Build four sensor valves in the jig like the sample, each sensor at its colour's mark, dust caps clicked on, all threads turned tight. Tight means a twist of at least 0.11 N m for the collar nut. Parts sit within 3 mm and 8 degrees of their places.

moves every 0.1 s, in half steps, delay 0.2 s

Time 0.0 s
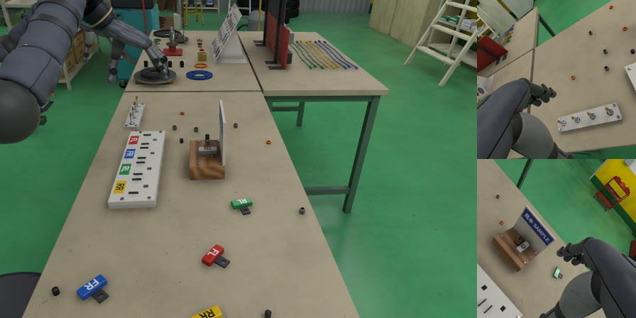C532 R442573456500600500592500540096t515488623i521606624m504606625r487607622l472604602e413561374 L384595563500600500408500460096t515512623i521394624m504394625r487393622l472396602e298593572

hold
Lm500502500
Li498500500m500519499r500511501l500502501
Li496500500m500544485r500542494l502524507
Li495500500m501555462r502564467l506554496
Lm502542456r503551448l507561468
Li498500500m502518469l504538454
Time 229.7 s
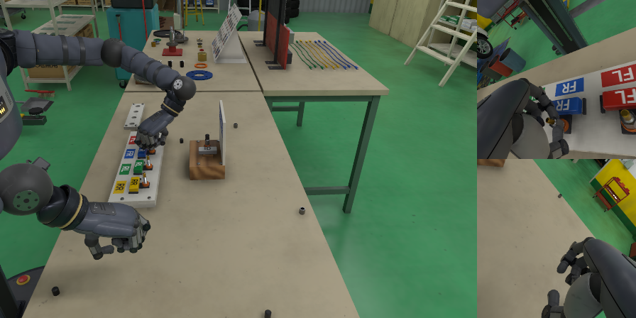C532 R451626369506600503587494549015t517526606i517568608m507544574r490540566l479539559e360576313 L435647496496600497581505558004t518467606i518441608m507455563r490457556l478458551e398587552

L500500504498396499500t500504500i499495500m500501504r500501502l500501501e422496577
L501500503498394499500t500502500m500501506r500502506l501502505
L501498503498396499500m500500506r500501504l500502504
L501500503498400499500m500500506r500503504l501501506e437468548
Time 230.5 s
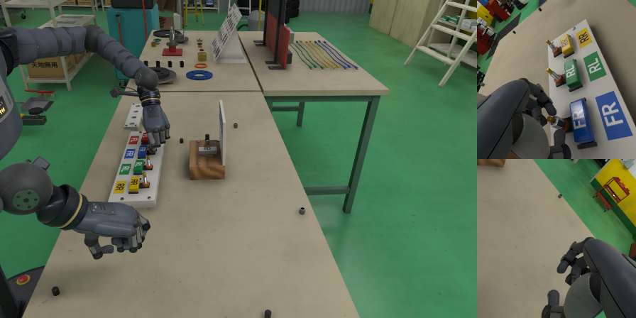C532 R451626369506600503587494549015t517526606i517568608m507544574r490540566l479539559e360576313 L436648497502600495459505591012t518472607i517435608m506456573r490461563l479460558e373582576

L498500499498442499500r500499501l500500501
L498502499500440500500r500499501
L499500502500438500500r500499501
L501500503500428500500e511534490
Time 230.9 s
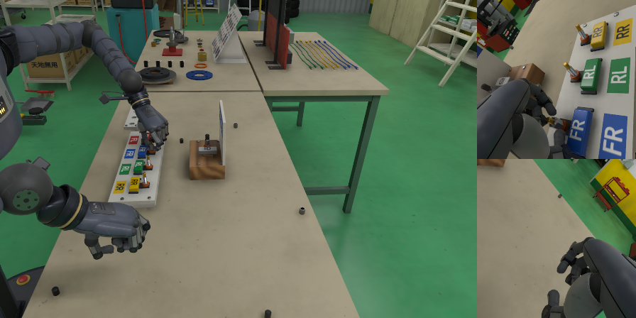C532 R451626369506600503587494549015t517526606i517568608m507544574r490540566l479539559e360576313 L435648497504600497421505562012t518472607i517434608m506457574r490460565l478461560e369580578

L502500501500412500500
L500498500501400498500
L500498500501394498500e572546441
L498500499501402498500
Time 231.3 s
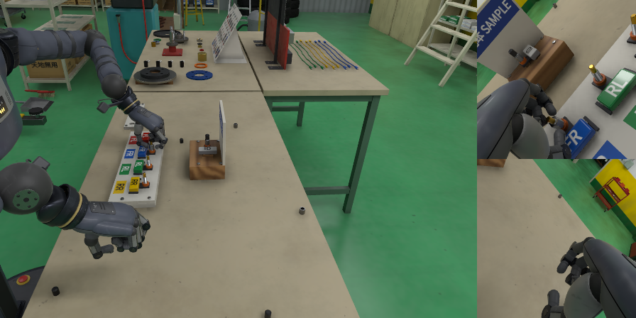C532 R451626369506600502587494549015t517526606i517568608m507544574r490540566l479539559e360576313 L435647498505600499401505514012t518472607i517434608m506457574r490460566l479461560e372586575

L498500499503420499500
L498500499502448501500
L498500499502476501500
L499502502
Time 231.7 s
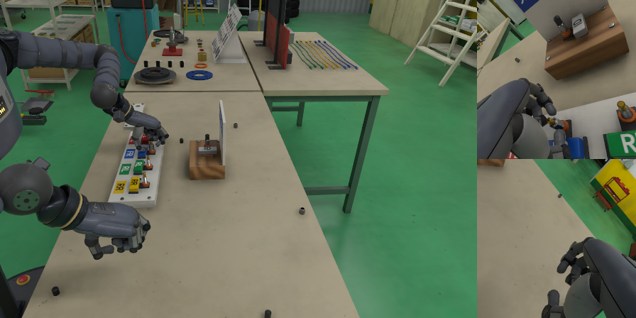C532 R451626369506600502587494549015t517526606i517568608m507544574r490540566l479539559e360576313 L435647498506600502412506452012t518472607i517434608m506457574r490460566l479461560e385596563

Le505490499
hold
hold
hold
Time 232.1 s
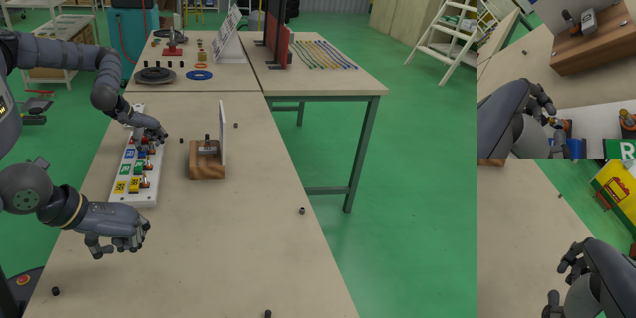C532 R451626369506600502587494549015t517526606i517568608m507544574r490540566l479539559e360576313 L435647498506600503415506447012t518472607i517434608m506457574r490460566l479461560e387597561

Lt500494499i501505500
L500500500500502500500
Li501505500
L500500500500504500500i500505500
L500500500499522502500i500505500
